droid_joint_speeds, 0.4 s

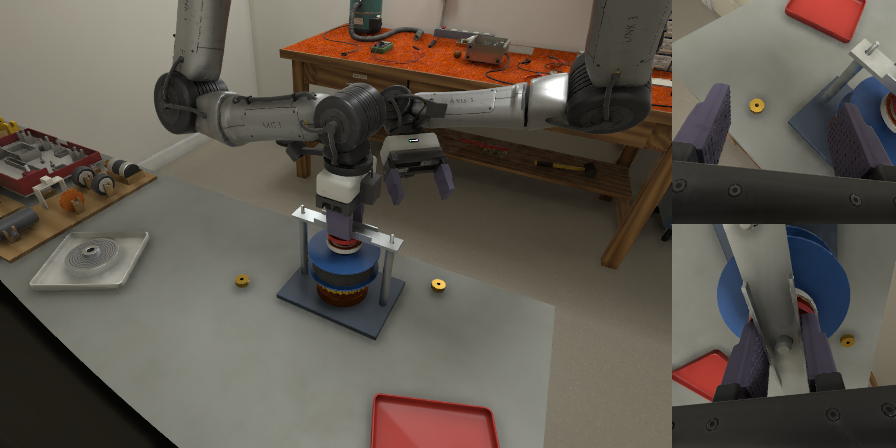R joints 15 15 -93 121 15 -105 -5, 102 22 157, 0 0 -100, -98 -21 0, 28. L joints -42 8 -69 98 -88 -114 -59, -42 73 169, 54 70 -47, 79 -61 0, 78. Torso joints 755. Base. Camera 494 321 531, -62 -50 -61, -64 77 2

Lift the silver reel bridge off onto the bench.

[0.00, -0.01, 0.01, 0.05, 0.01, -0.05, 0.01, 1.00, 0.00, 0.00, 0.00, 0.00, 0.00, 0.00, 0.00, 0.17, 0.000, 0.000, 0.000, 0.000]
